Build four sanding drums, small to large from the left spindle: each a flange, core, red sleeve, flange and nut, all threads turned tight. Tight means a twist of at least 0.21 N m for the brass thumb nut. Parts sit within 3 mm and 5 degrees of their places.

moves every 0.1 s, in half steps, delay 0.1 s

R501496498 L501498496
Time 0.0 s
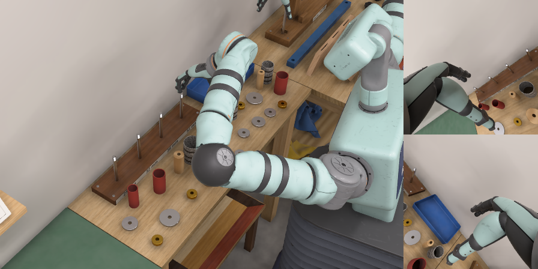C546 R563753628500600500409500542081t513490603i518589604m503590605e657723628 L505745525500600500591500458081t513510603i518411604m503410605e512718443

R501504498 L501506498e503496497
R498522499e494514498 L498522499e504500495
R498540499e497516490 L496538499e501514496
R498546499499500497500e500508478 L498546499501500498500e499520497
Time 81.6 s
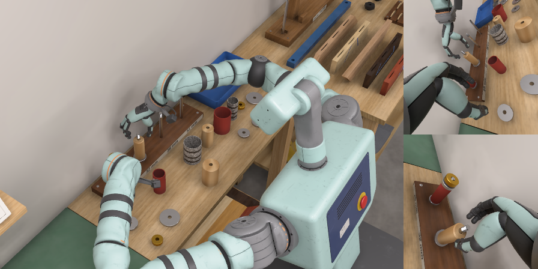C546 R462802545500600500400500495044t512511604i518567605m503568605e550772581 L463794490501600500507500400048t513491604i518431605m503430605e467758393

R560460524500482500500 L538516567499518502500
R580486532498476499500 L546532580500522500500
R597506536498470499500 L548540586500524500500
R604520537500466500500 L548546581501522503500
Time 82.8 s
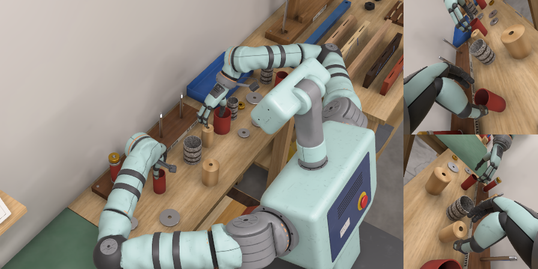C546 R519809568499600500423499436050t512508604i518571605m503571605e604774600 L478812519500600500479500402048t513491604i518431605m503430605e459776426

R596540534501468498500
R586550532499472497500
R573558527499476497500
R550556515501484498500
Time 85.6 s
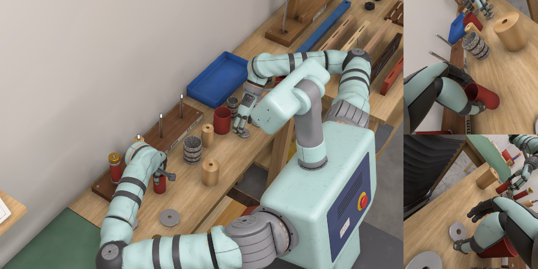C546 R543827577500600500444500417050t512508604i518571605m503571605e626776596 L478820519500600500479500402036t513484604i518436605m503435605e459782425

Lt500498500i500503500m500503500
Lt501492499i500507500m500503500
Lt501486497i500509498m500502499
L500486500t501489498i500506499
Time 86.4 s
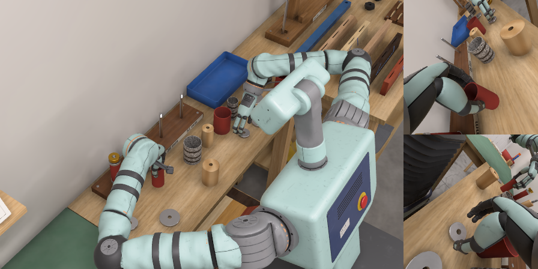C546 R543827577500600500444500417050t512508604i518571605m503571605e626776596 L476812521500600500476500403031t513482604i517439605m503439605e459778426

L473412547500520500500t501487497
L469412552500524500500t501485497i500510498m500505499
L468414554502526501500t501484496i500511497
L468420554502524501500
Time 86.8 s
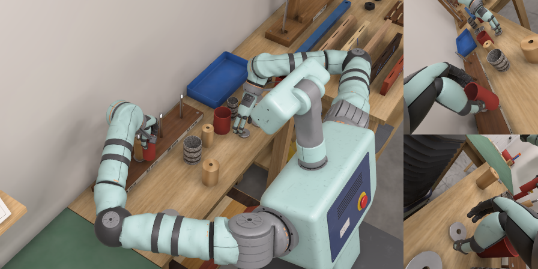C546 R543827577500600500444500417050t512508604i518571605m503571605e626776596 L470793532500600499460500408031t513482604i518439605m503439605e459769439

L469428552499522502500
L472448543501520503500i499510498
L480478533502516501500
R501496496 L486504518502508501500
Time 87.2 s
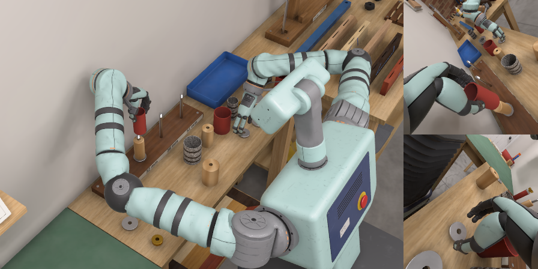C546 R543827577500600500444500417050t512508604i518571605m503571605e626776596 L463781543500600500445500416030t513482604i518439605m503439605e463760456

L493524506
L498526499
hold
hold
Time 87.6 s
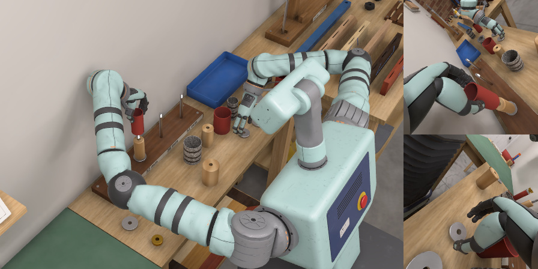C546 R543827577500600500444500417050t512508604i518571605m503571605e626776596 L462785545500600500443500418030t513482604i518439605m503439605e464762460

hold
L500506494
L501516492502502501500
L500526494
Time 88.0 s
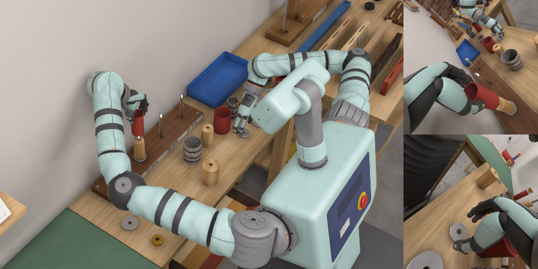C546 R543827577500600500444500417050t512508604i518571605m503571605e627776596 L462787545500600500443500418030t513482604i518439605m503439605e464763460

L500530496
L501528498
L501526496
L501528496
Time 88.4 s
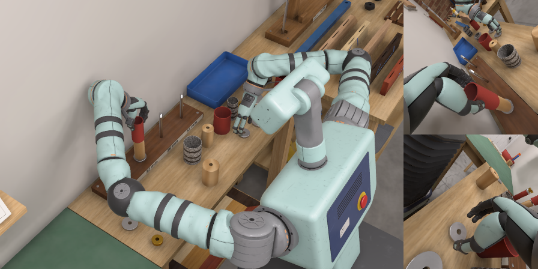C546 R543827577500600500444500417050t512508604i518571605m503571605e627776596 L462793545500600501443500418030t513482604i518439605m503439605e464767459

L501534496
L501544496
L501550496
L501548498
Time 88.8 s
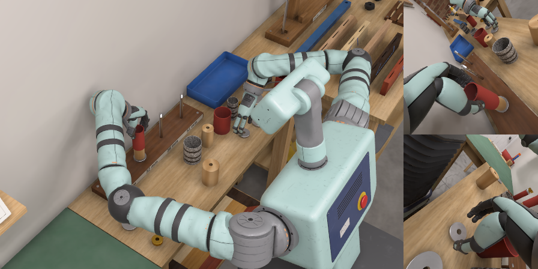C546 R543827577500600500444500417050t512508604i518571605m503571605e627776596 L462803545500600501443500418030t513482604i518439605m503439605e464772458

L501542498t501488498i499508499m501504499
L501532496t500496500i500503500m500501500
L501522496t500501500i500499500m500499500
Lt500501500i500499500m500499500
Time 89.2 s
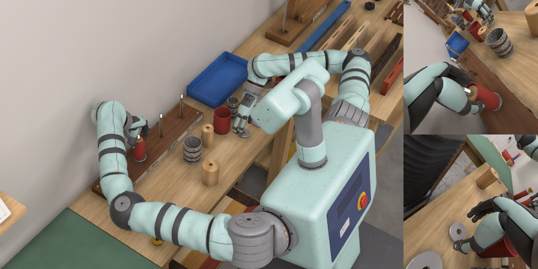C546 R543827577500600500444500417050t512508604i518571605m503571605e627776596 L462812545500600501443500418032t513483605i518439606m503439605e464778457

Lt500501500i500498500m500498500
Lt500502500i500498500m500497500
Lt500505500i500494500m500494500
Lt500507500i500493500m500493500
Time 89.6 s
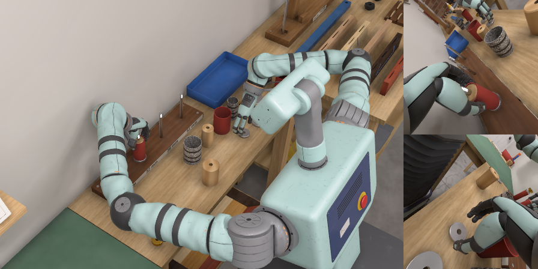C546 R543827577500600500444500417050t512508604i518571605m503571605e627776596 L462813545500600501443500418037t513485605i518436606m503436605e465779457

hold
hold
R501508496500502500500 L501476496
R501520496 L500456496
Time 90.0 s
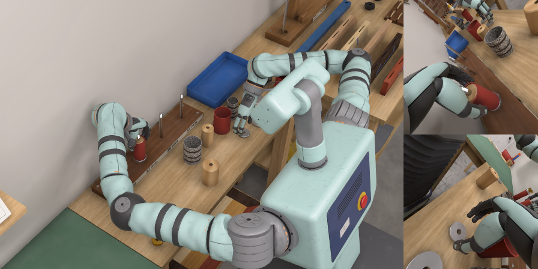C546 R543827577500600500444500417050t512508604i518571605m503571605e627776596 L462812545500600501443500418049t512491605i518430606m503430605e465779457

R501526496 L500440494500498500500
R501524498t500504500i500497500m500497500 L499432487500496500500
R501516498t500509500i500491500m500492500 L494434461500490500500e482462465
R499506497t500505500i500494500m500494500 L487440430500484500500
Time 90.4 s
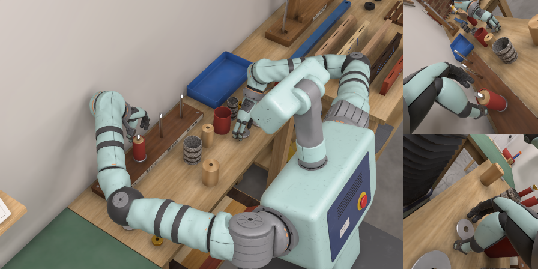C546 R543833577500600499443499418048t513509604i518569605m503569605e626779595 L461799543499600501445500417049t512491605i518430606m503430605e463773456

R500504496t500506500i499498500m500499500 L482450409501478498500
Rt501511499i499496500m500499500 L481456402501476498500
Rt501513499m500499500 L480460399498474499500
Rm500498500 L480460399498474499500
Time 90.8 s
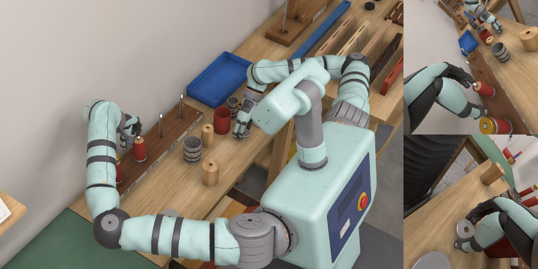C546 R543833577500600500443500418039t512513604i518564605m503565605e626780595 L458789523499600501459501409049t512491605i518430606m503430605e458766437

Rt501510498i500495499m500497499 L480460398499474497500
Ri500493499m500496500 L480460398499474497500
L478460397498474499500
R502502501 L478460397498474499500
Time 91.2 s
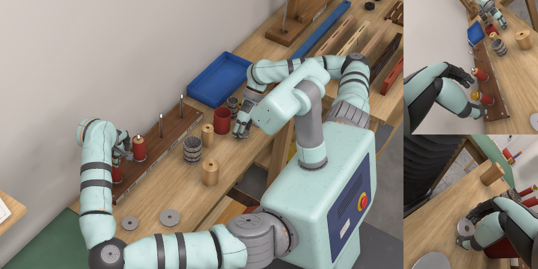C546 R543833577500600499443499418034t513517604i518563605m503564605e626780595 L454781501499600501479501402049t512491605i518430606m503430605e459760413

R502486501 L480460398498474499500
R502464501 L482462398498474499500
R501432498 L482466403499474497500
R498412495 L483476412499478497500
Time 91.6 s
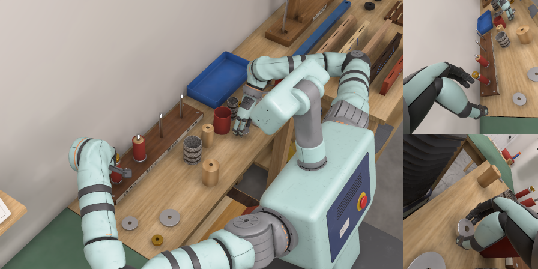C546 R543826577500600499443499418034t513517604i518563605m503563606e626775596 L449772477500600500501500400049t512491605i518430606m503430605e472750388

R478412489 L488496437498484499500
R455420482 L493512463
R432436477 L497512486498496499500
R416450469 L500504496
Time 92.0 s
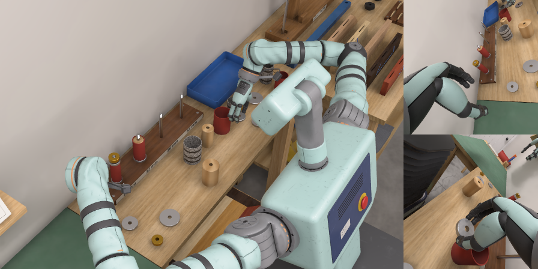C546 R536810574500600500443500418034t513517604i518563605m503563606e621771598 L448773468500600500508500400049t512491605i518430606m503430605e478746381

R407464463
R405472463
R405478463
R403480462501502503500
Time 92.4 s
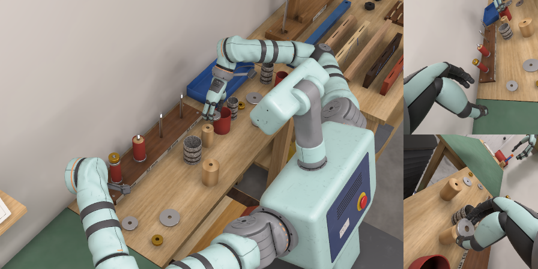C546 R515803566501600500443500418034t513517604i518563605m503563606e599775600 L447773468500600499509499400049t512491605i518430606m503430605e479746380

R403482462
R403482462
R403484462
R403484464
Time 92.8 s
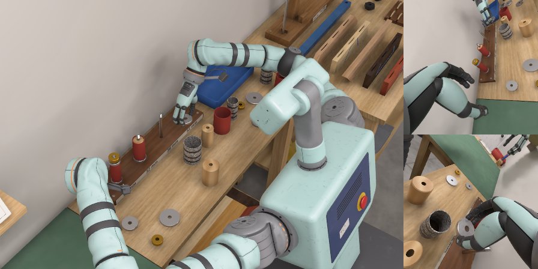C546 R494799557501600500443500418034t513517604i518563605m503563606e575775595 L447773467500600499509499400049t512491605i518430606m503430605e479746380

R403484464
R404484464
R411488465
R422496469
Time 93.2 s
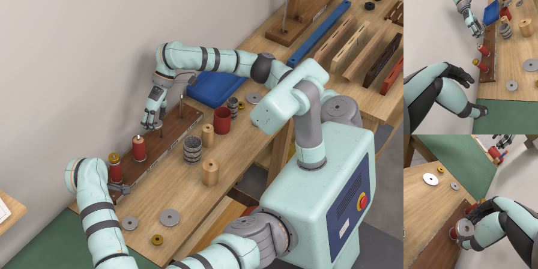C546 R472796549501600500443500418034t513517604i518563605m503563606e554772584 L447773467500600499509499400049t512491605i518430606m503430605e479746380

R447508481
R473516492t500509499m501497498
R490512498
R500504500
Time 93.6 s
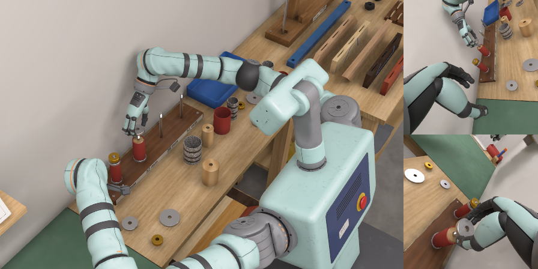C546 R462798545500600500443500418034t513516604i518563605m503563605e543771574 L447773467500600499509499400049t512491605i518430606m503430605e479746380

hold
hold
hold
hold
R506498502 L504496501
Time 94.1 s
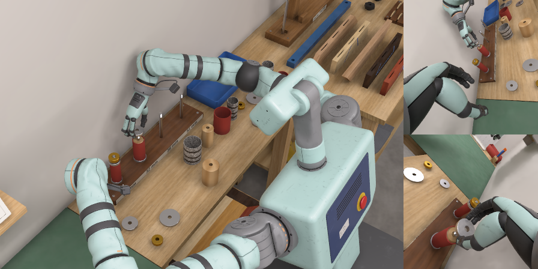C546 R461799545500600500443500418034t512516604i518563605m504563604e543771574 L447773467500600500509499400049t512491605i518430606m503430605e479746380

R505498504 L506496502
R506498502
hold
hold
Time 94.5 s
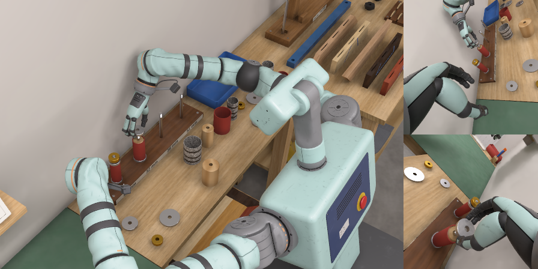C546 R462799545500600500443500418034t512516604i518563605m504563604e543771574 L448773468500600499509499400049t512491605i518430606m503430605e479746380

hold
R502500501497500497500
R502504501496500494500
R504508500
R504510501
